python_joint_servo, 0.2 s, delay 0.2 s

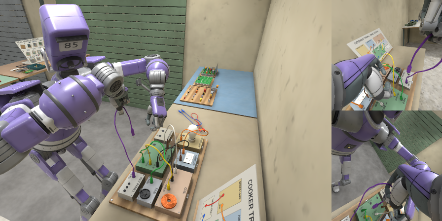R joints 132 49 -77 113 136 -74 -56, 374 -53 321, 10 17 -98, -50 86 10, 0, tips 17 40 106, 19 50 107, 6 45 63, -10 43 56. L joints 125 46 -89 114 97 -51 32, 457 8 224, -25 -27 -93, -73 68 0, 13, tips 17 -27 107, 17 -67 108, 7 -44 74, -10 -40 66. Torso joints 403. Base. Camera 744 -580 694, -30 81 -50, 94 35 1
right.servo_j([2.296, 0.859, -1.347, 1.973, 2.369, -1.284, -0.972])
right.gripper.move(0.000)
right.move_thumb(0.017, 0.040, 0.106)
right.move_index(0.019, 0.050, 0.107)
right.move_middle(0.006, 0.045, 0.063)
right.move_ring(-0.010, 0.043, 0.056)
left.servo_j([2.180, 0.811, -1.556, 1.996, 1.699, -0.890, 0.561])
left.gripper.move(0.013)
left.move_thumb(0.017, -0.027, 0.107)
left.move_index(0.017, -0.067, 0.108)
left.move_middle(0.007, -0.044, 0.074)
left.move_ring(-0.010, -0.040, 0.066)
torso.move(0.403)
base.move(0.000, 0.000, 0.000)

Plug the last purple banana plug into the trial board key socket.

right.move_thumb(0.018, 0.050, 0.101)
right.move_index(0.021, 0.041, 0.101)
left.move_index(0.017, -0.066, 0.107)
left.move_middle(0.006, -0.043, 0.073)
